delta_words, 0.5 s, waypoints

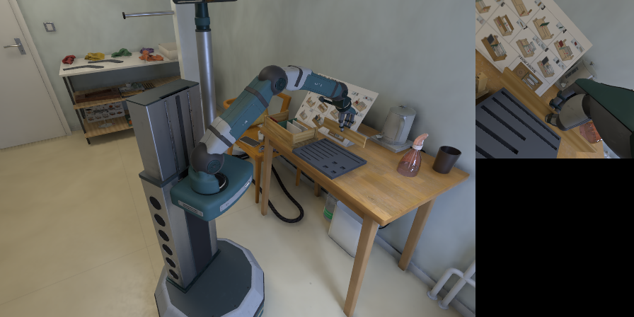R 495 581 1113, 0 100 0, 86 0 51, 1, tips 15 39 124, 23 55 125, 7 55 125. Base. Camera 1475, -1 56 83, 100 2 0

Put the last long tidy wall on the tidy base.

R right 1 near 1 close 1t502518493i498492497m499491495 B500500465
